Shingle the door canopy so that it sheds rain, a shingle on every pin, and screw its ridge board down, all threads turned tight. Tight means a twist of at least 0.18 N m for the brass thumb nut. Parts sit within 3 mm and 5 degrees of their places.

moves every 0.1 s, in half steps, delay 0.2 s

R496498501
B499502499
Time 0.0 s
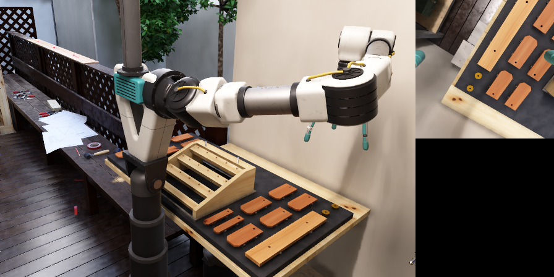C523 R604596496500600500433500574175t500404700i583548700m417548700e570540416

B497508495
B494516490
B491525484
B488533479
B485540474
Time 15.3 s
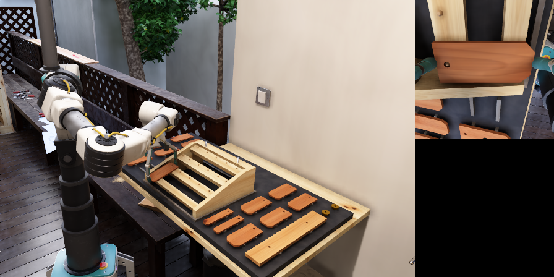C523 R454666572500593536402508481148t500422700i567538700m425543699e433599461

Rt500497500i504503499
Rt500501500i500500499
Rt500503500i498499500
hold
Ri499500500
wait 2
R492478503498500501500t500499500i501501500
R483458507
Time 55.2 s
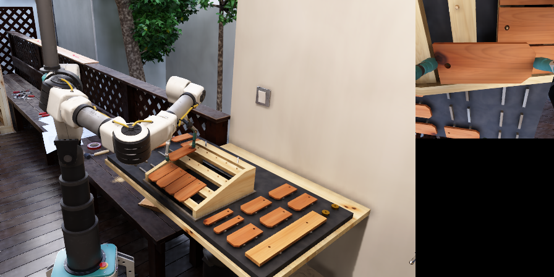C523 R473647576494595530402500481147t500424700i567539700m425543699e449596476

R545518356504500492500e397476408
R545518356506500494500
R545522356503500493500
R547526359504500495500
R546534372
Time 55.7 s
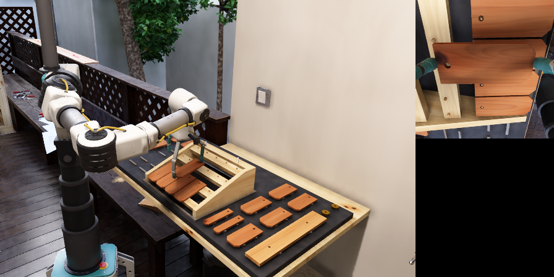C523 R482650549498594533402505481147t500424700i567539700m425543699e430593458

R543540389502502496500
R534546419
R525548452
R513536477501500497500
R507522493
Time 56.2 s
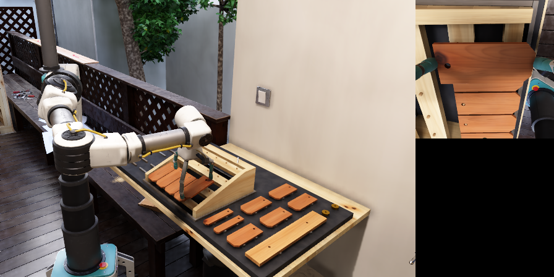C523 R490657527501594535402507481147t500424700i567539700m425543699e418591450

hold
hold
hold
hold
R498506504498500501500
R500514507
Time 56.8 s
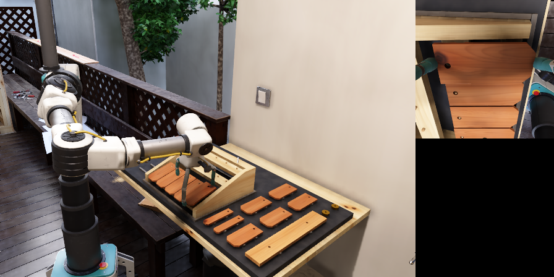C523 R492662525501594535402509481147t500424700i567539700m425543699e417591450

R502520506
R503520508
R502516506
R501512504
hold
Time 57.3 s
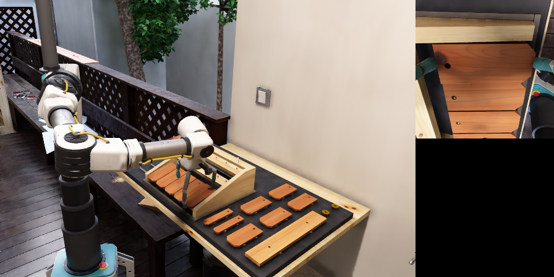C523 R493665525501594535402508481147t500424700i567539700m425543699e418592450

hold
hold
hold
Rt500490500i508505500
hold
Rt500489499i509505499
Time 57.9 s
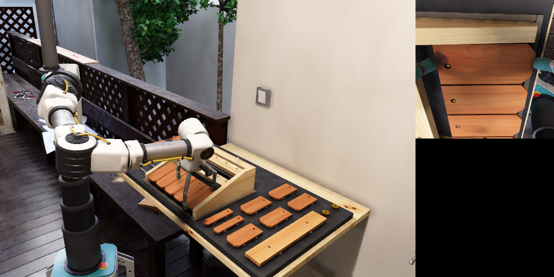C523 R493666526501594535402508481147t500424700i567539700m425543699e419593451

R497498502
Rt500499500i500499500
Rt500502500i498499500
hold
Rt500502500
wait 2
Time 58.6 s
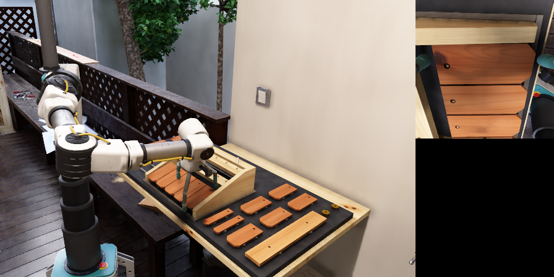C523 R493666526501594534402508481159t500415699i574543699m425543699e419593451

R491476504t500499500i501500500
R483454511
R470436537499500503500
R458434570
R449440602498500504500
R443450623e550502531
R441458634495500503500
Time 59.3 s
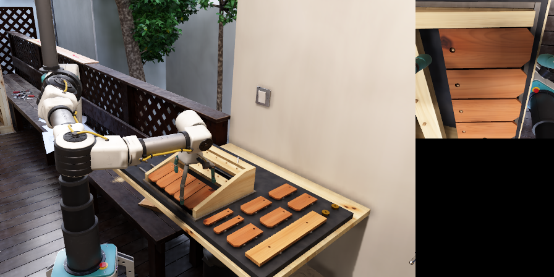C523 R490659529500594534402507481160t500413699i575543699m425543699e419592450

R440466640496500505500
R439470642496498505500
R439472642496498505500
R439472642496500505500
R441474644496500505500
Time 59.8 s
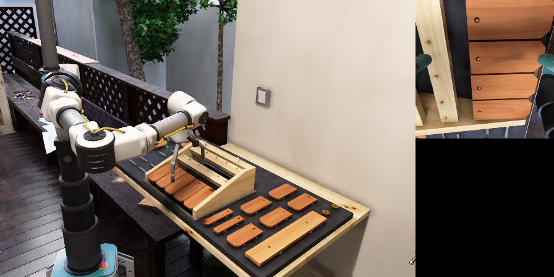C523 R480652554498595532402504481160t500413699i575543699m425543699e431594458

R441474644496500505500
R442476643494500506500
R441474644494500506500e585498619
R441476644494500506500
R441474644496500505500
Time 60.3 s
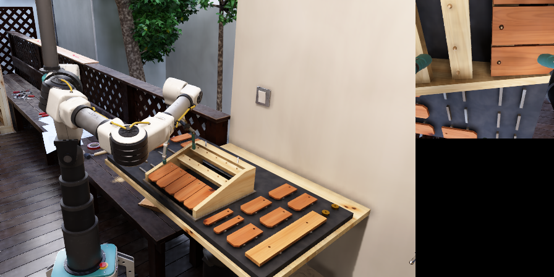C523 R469647580495595529402500481160t500413699i575543699m425543699e449596476

R439476642496500505500
R439476642496500505500
R441476644496500505500
R441478644494500506500
R441480644
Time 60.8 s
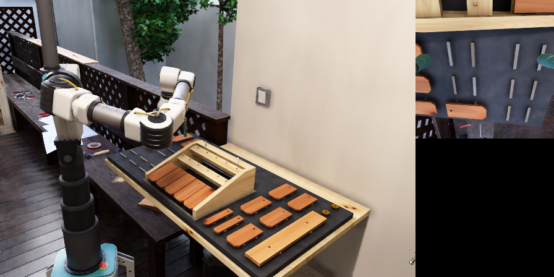C523 R459643607491596526402496481160t500413699i575543699m425543699e464595503

R439488642496500505500
R439500642496500505500
R442522639
R443544633498500504500
R449572617498500504500
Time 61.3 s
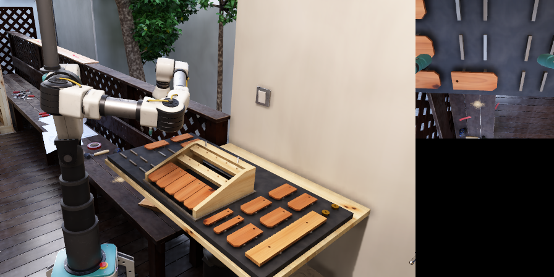C523 R448640634487597523402491481160t500413699i575543699m425543699e470592533

R455594598
R467608573498500501500
R476610550498500501500
R482600531
R486582519
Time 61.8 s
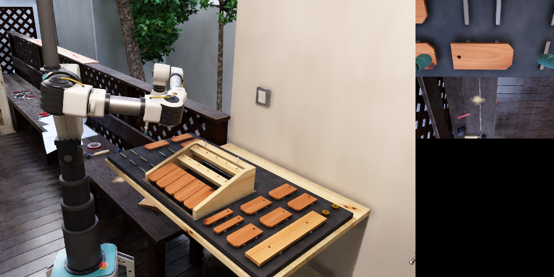C523 R439653656484597520403488481160t500413699i575543699m425543699e467598555

R491554511500500500500
hold
hold
hold
hold
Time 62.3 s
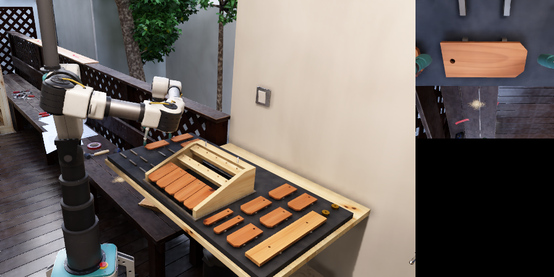C523 R437668660484597520403487481160t500413699i575543699m425543699e465605558

hold
R494514506
R492526510
R491534511
R492532510
R493522507500502500500
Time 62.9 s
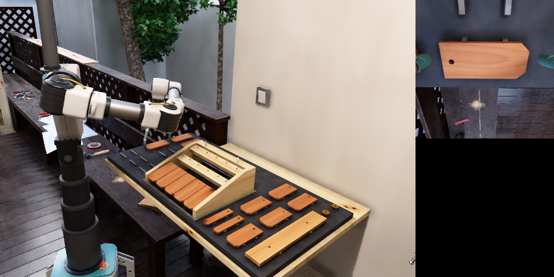C523 R437670660484597520403487481160t500413699i575543699m425543699e465606559

hold
hold
R498500501500500500500
hold
hold
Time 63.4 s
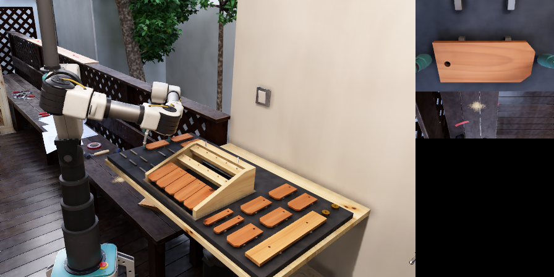C523 R436674662484597520402487482160t500413699i575543699m425543699e464609560

Rt500510500i491495500
hold
hold
Rt500503500i497498500
Rt500504501i496497501
Rt500505502i495495502
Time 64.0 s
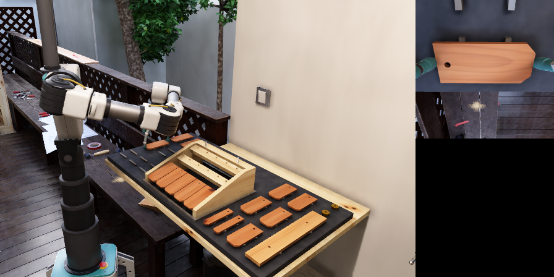C523 R436674661484597520403487482149t500422699i567540699m425543699e464609560

Rt500506502i494494502
Rt500507502i493492502
Ri493491502
R497500502i492489501
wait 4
R498500501
hold
hold
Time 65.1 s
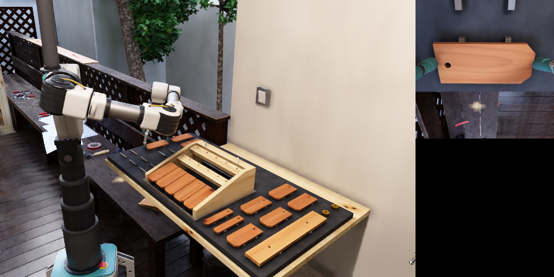C523 R436674661484597520402487482147t500423700i567539699m425543699e464609560

R499478498
R502456492
R510432472502500499500
R518422452503500498500
R516436453
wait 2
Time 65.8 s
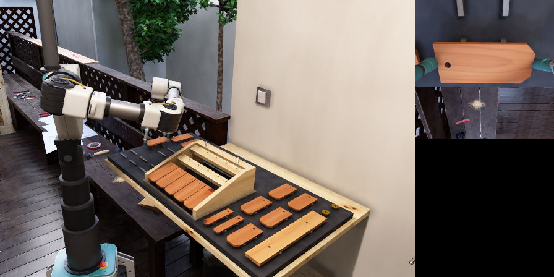C523 R437667658484597521402488482147t500423700i567539699m425543699e466605556

hold
hold
hold
R505486482
R515472461501500497500
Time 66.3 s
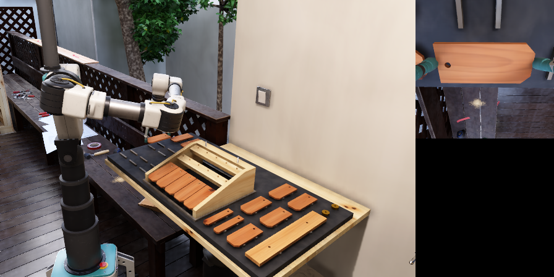C523 R439662654485596521402488482147t500423700i567539699m425543699e467603552

R527462429502500496500
R538458402504500495500
R546458379504500495500
R552458366504500492500
R552460359504500492500
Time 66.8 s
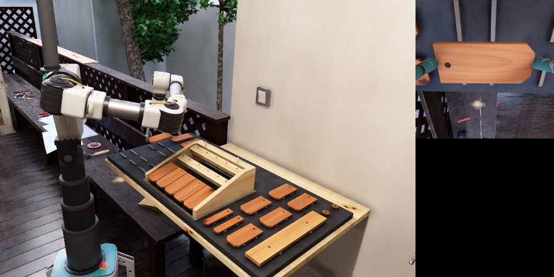C523 R442658646486596522402490482147t500423700i567539699m425543699e469601543

R551464357506500491500
R551466357506500491500
R552468356506500491500
R555468356506500491500
R555472356506500491500
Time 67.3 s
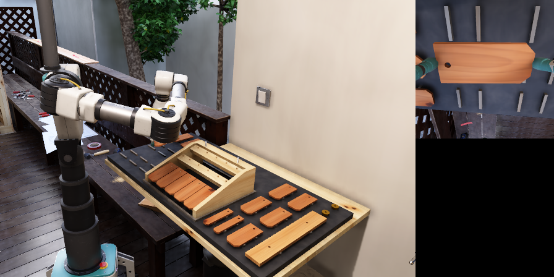C523 R452651620491596527402496481147t500423700i567539699m425543699e467597514

R555478356506500491500
R556490358504500492500
R552508370504500492500
R550528389e420498392
R538544424502500496500
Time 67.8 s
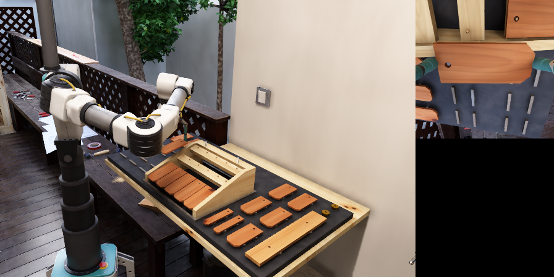C523 R463646592497595531402503481147t500423700i567539699m425543699e455595484

R526550456501500497500
R515540483
hold
hold
hold
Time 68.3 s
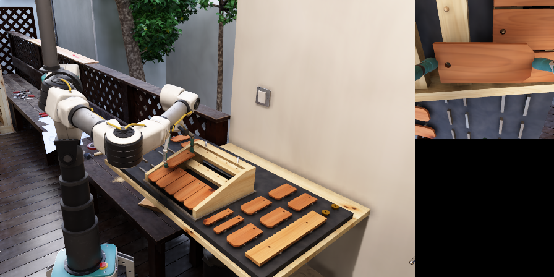C523 R471653577499594533402505482147t500423700i567539699m425543699e444596470

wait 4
R497496502
hold
hold
R499506503502500499500
R499514503503500498500
R501520504
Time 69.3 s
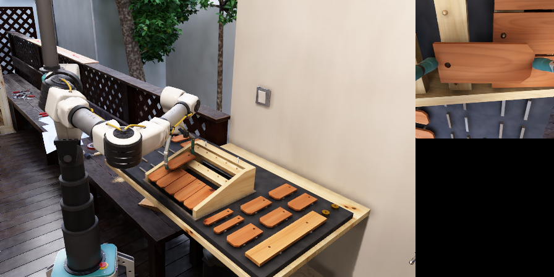C523 R471654577499594533402506482147t500423700i567539699m425543699e444597470

R501520504
R501516504
R501512504
hold
hold
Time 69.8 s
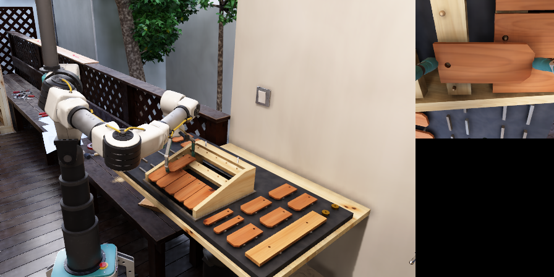C523 R472658578500594534402507482147t500423700i567539699m425543699e443598470

hold
hold
Rt500491500i507504500
Ri508505500
Rt500490500i508505500
Rt500496499
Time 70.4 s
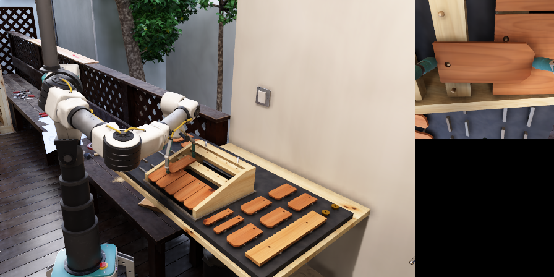C523 R472659578500594534402507482152t500419701i570540700m425543699e443599470

Rt500500499i501500500
Rt500502499i499499500
Rt500502500
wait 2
R496474501t500499500i501501500
R495448503498500501500
R500418522
